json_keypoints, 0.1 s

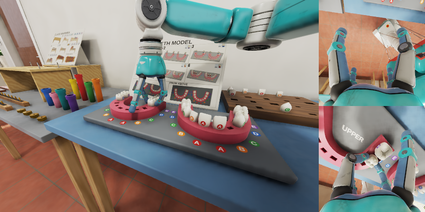R 441 -172 859, -1 1 -100, -88 -47 0, 21, tips 0 -18 123, 81 0 120, 0 17 124, -83 0 119. L 391 91 1091, 0 0 -100, 0 -100 0, 126, tips 0 73 123, 73 0 123, 0 -73 123, -73 0 123. Base. Head -29 23. Camera 160 -44 973, 81 -44 -39, -48 -88 0
{"right": {"points": [442.1, -172.7, 979.2, 459.1, -162.2, 859.1, 422.9, -181.7, 859.3], "thumb": [0.0, -17.8, 123.3], "index": [80.5, 0.0, 120.0], "middle": [0.0, 16.7, 123.7], "ring": [-82.6, 0.0, 119.1]}, "left": {"points": [391.6, 90.7, 1210.6, 391.4, 17.6, 1090.6, 391.4, 163.7, 1090.6], "thumb": [0.0, 72.7, 123.1], "index": [72.8, 0.0, 123.1], "middle": [0.0, -72.8, 123.1], "ring": [-72.8, 0.0, 123.1]}, "base": [0.0, 0.0, 0.000], "head": [-0.498, 0.401]}

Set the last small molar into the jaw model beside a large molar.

{"right": {"points": [442.1, -172.2, 983.2, 461.4, -160.4, 863.1, 420.5, -182.5, 863.3], "thumb": [0.0, -21.3, 123.3], "index": [79.7, 0.0, 120.3], "middle": [0.0, 20.1, 123.6], "ring": [-82.0, 0.0, 119.4]}, "left": {"points": [391.2, 90.5, 1210.7, 391.2, 17.5, 1090.7, 391.2, 163.6, 1090.8]}, "base": [0.1, -0.1, 0.000]}
